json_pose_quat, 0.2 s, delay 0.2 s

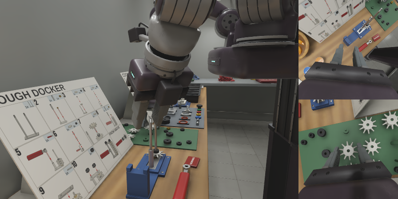R 379 -102 46, 6 52 -85, 99 -11 1, 54. L 313 347 213, 30 -44 -84, -83 -56 0, 32. Base. Camera 246 719 326, 16 -97 -19, -99 -16 -2
{"right": {"position": [0.379, -0.102, 0.046], "rotation": [0.180, -0.716, -0.642, -0.207], "gripper": 0.054}, "left": {"position": [0.313, 0.347, 0.213], "rotation": [0.130, 0.847, -0.452, 0.248], "gripper": 0.032}, "base": [0.000, 0.000, 0.000]}

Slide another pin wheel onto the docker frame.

{"right": {"position": [0.370, -0.064, 0.122], "rotation": [0.175, -0.736, -0.619, -0.211], "gripper": 0.042}, "left": {"position": [0.312, 0.346, 0.214]}}
